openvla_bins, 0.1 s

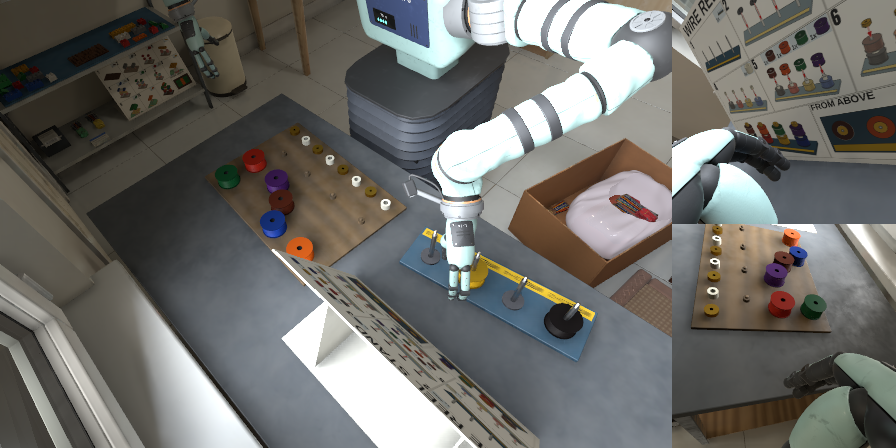R -320 -439 1111, 36 26 90, 5 96 -29, 81, tips 13 -10 103, 18 89 104, 3 90 105. L 197 87 722, 7 60 79, -5 -79 61, 66, tips 13 0 104, 20 -79 105, 6 -79 105. Base. Camera 1500, -7 -60 -80

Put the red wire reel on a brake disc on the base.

128 128 128 128 128 128 255 128 128 128 128 128 128 128 128 128 111 124 134 129 130 131 209 128 128 128 128 128 128 128 128 128 128 128 128
